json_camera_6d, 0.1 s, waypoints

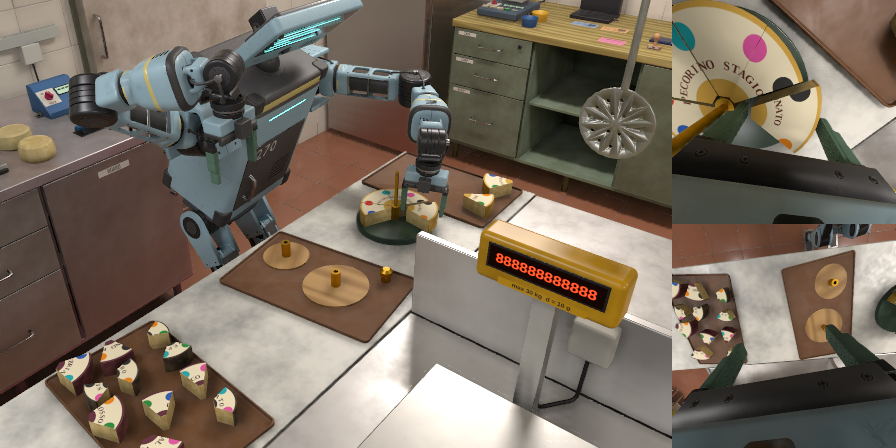R -215 -122 1374, 1 84 54, 53 -46 71, 110. L 240 -42 1800, -4 83 55, 96 18 -21, 95. Base. Camera 1003, -1 -84 -54
{"right": {"position": [-0.215, -0.122, 1.374], "rotation": [-0.851, -0.276, 0.447, 0.526, -0.463, 0.714], "gripper": 0.110}, "left": {"position": [0.240, -0.042, 1.800], "rotation": [0.277, -0.522, 0.807, 0.960, 0.184, -0.210], "gripper": 0.095}, "base": [0.000, 0.000, 0.000]}

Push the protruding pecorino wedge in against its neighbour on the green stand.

{"right": {"position": [-0.215, -0.123, 1.374], "rotation": [-0.851, -0.276, 0.447, 0.525, -0.464, 0.714], "gripper": 0.110}, "left": {"position": [0.240, -0.048, 1.796], "rotation": [0.281, -0.522, 0.805, 0.951, 0.263, -0.162], "gripper": 0.094}, "base": [0.000, 0.000, 0.000]}
